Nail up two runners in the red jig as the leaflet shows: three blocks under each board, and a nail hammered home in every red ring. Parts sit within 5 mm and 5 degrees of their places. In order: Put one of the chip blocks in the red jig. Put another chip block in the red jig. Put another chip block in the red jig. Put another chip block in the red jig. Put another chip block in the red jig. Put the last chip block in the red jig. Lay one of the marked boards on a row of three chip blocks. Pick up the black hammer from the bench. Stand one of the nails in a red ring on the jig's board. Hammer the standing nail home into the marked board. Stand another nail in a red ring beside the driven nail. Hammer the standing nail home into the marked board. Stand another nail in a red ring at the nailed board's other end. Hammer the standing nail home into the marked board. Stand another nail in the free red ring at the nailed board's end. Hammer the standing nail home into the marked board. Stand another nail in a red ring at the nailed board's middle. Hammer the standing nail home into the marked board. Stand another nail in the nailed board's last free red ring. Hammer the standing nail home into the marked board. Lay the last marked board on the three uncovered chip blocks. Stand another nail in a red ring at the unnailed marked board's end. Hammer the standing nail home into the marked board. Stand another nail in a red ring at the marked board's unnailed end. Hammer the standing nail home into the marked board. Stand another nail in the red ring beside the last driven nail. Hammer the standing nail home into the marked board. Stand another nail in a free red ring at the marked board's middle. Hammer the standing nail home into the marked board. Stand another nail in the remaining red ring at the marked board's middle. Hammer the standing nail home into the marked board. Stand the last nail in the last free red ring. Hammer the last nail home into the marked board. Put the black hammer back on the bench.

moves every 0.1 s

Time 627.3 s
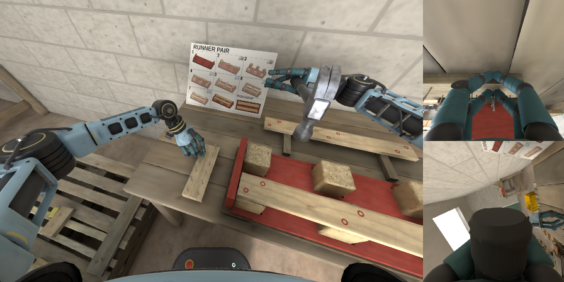C551 R549560368407500536487594468000t519522628i519532641m481512640r481489640e618555273 L486627341546587486529500596000t519506632i519493632m481492632r481507632e409567292 E500550

Rm500487496
hold
Rm500491497
Rm500493498
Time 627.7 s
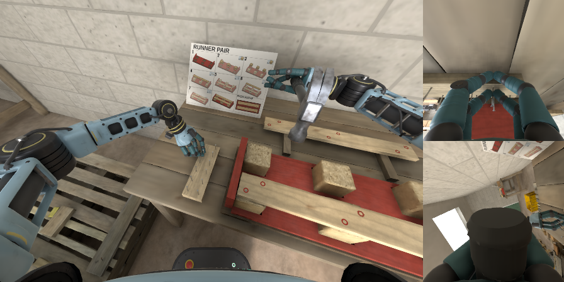C551 R549560368407500536487594468000t519522628i519532641m481507638r481489640e618555273 L486627341546587486529500596000t519507631i519493631m481491631r481507631e409567292 E500550

Rm500494499
hold
Rm500494499
Rm500492498
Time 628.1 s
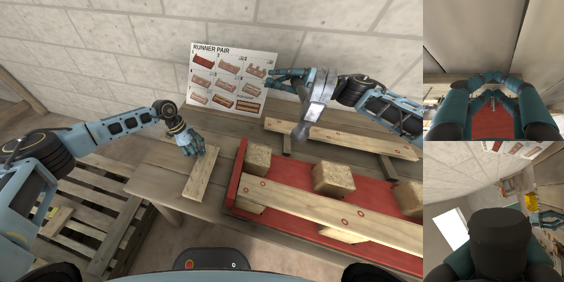C551 R549560368407500536487594468000t519522628i519532641m481510640r481489640e618555273 L486627341546587486529500596000t519507631i519493631m481491631r481507631e409567292 E500550

L499498499
L499495499
L499490499
Rm500491498 L499485498
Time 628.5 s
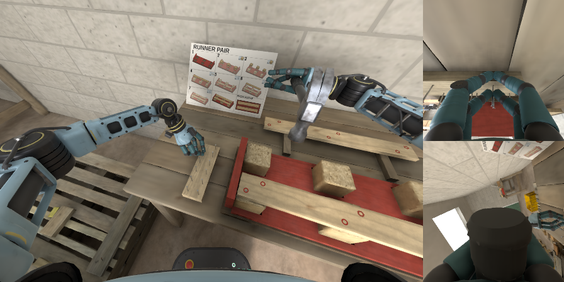C551 R549560368407500536487594468000t519522628i519532641m481509639r481489640e618555273 L486625341546587486529500596000t519507631i519493631m481491631r481507631e409567292 E500550

L499478498
L500471498
Rm500492498 L502461498500500500500
L504450498e501476505
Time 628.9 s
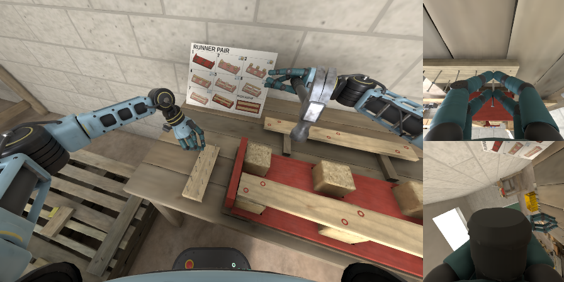C551 R549560368407500536487594468000t519522628i519532641m481510639r481489640e618555273 L486617341546588486529500596000t519507631i519493631m481491631r481507631e408563293 E500550

L506443496e502475505
L509443492e502475504
L516453484
Rm500492498 L525467475
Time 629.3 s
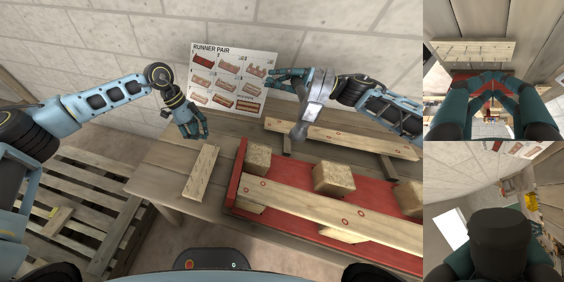C551 R549560368407500536487594468000t519522628i519532641m481509639r481489640e618555273 L491596338546588487529499596000t519507631i519493631m481491631r481507631e408554294 E500550

L533480466
L540491458
Rm500491498 L543497455
L544499453
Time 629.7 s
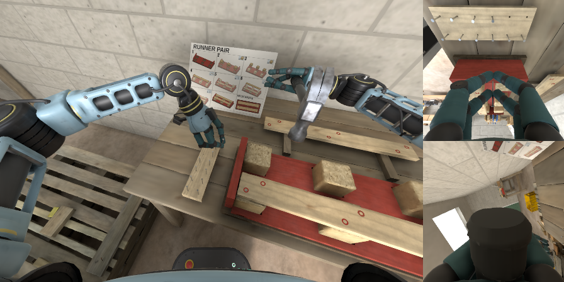C551 R549560368407500536487594468000t519522628i519532641m481509639r481489640e618555273 L503593326546588487529500596000t519507631i519493631m481491631r481507631e411551296 E500550

Rm500492498 L544499453501500499500
Rm500493499 L544499452
L543501453
L542502456
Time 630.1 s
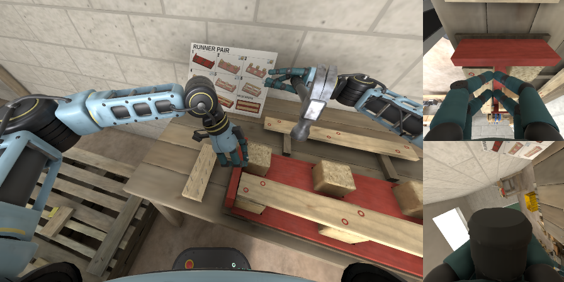C551 R548560368407500536487594468000t519522628i519532641m481513640r481489640e617555273 L521593308546588488529499596000t519507631i519493631m481491631r481507631e419550299 E500550

Rm500492498 L537506464
Rm500493499 L531512475
L521515486
Rm500492498 L511510494
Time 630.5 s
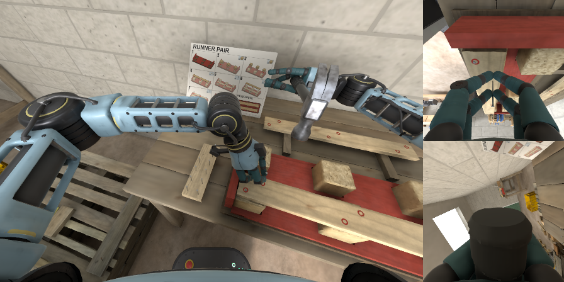C551 R548560368407500536487594468000t519522628i519532641m481514640r481489640e617555273 L532597301546588487529499596000t519507631i519493631m481491631r481507631e429550302 E500550

Rm500491498
hold
Rm500488497
Rm500488497
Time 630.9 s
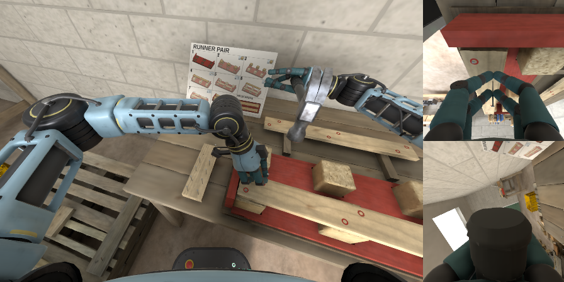C551 R548560368407500536487594468000t519522628i519532641m481511640r481489640e617555273 L533598300547588487529499596000t519507631i519493631m481491631r481507631e430551302 E500550

hold
Rm500488497
hold
hold
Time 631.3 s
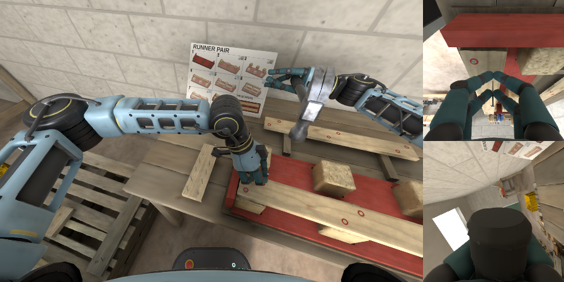C551 R548560368407500536487594468000t519522628i519532641m481508639r481489640e617555273 L533598300547588487529499596000t519507631i519493631m481491631r481507631e430551302 E500550

hold
Rm500491498 L500503498501500500500
L501506498
Rm500492498 L501509498
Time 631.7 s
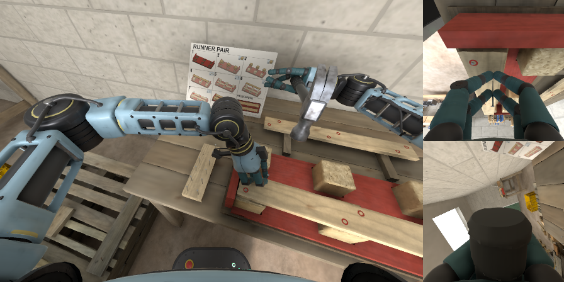C551 R548560368407500536487594468000t519522628i519532641m481509639r481489640e617555273 L533599300546588488529498596000t519507631i519493631m481491631r481507631e431551302 E500550

Rm500492498 L500508499
Rm500493499 L499505499
hold
hold
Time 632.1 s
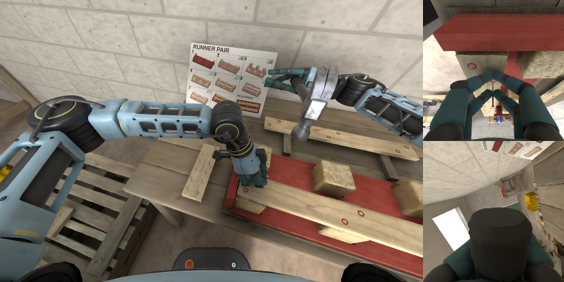C551 R548560368407500536487594468000t519522628i519532641m481512640r481489640e617555273 L533601300547588488529498596000t519507631i519493631m481491631r481507631e431552302 E500550

Rm500493499
hold
hold
hold
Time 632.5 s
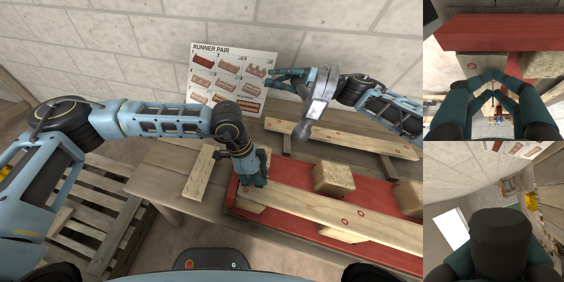C551 R548560368407500536487594468000t519522628i519532641m481514640r481489640e617555273 L533601300547588488529498596000t519507631i519493631m481491631r481507631e431552302 E500550

hold
hold
Rm500490498
hold
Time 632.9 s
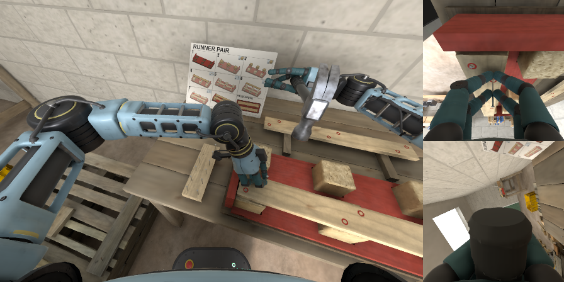C551 R548560368407500536487594468000t519522628i519532641m481513640r481489640e617555273 L533601300547588488529498596000t519507631i519493631m481491631r481507631e431552302 E500550

R499499497497500500500
R498507496500500499500
R496559498517500492500m500490498
R493615500534501485500
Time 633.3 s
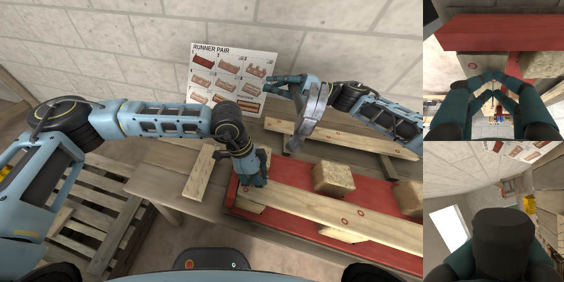C551 R548565368407499536489596475000t519522628i519532641m481511640r481489640e617557273 L533601301547588488529498596000t519507631i519493631m481491631r481507631e431552302 E500550

R495579500521501490500e488534508
R500485498492500502500e502493499
R502417496473499509500m500493498e512463493
R502414494472500510500e511464493 L498499496501500499500r500499499
